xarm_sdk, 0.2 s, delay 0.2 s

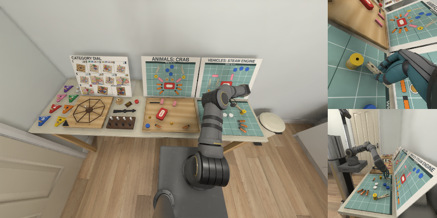R 516 -186 38, -1 0 -100, 47 88 0, 9, tips 12 28 104, 17 50 105, 3 51 105. Base. Camera 11 161 701, 56 2 -83, 4 -100 0
arm.set_servo_cartesian([516.0, -186.0, 37.9, -179.9, -0.4, 151.9])
arm.set_gripper_position(99)
arm.move_thumb(12.1, 28.3, 104.3)
arm.move_index(17.2, 49.6, 105.1)
arm.move_middle(3.4, 50.9, 105.1)
base.move(0.0, 0.0, 0.0)

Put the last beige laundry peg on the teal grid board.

arm.set_servo_cartesian([516.1, -185.6, 22.9, -180.1, 0.1, 152.4])
arm.set_gripper_position(0)
arm.move_thumb(13.0, 43.4, 99.3)
arm.move_index(16.9, 40.1, 101.5)
arm.move_middle(3.6, 45.9, 102.9)
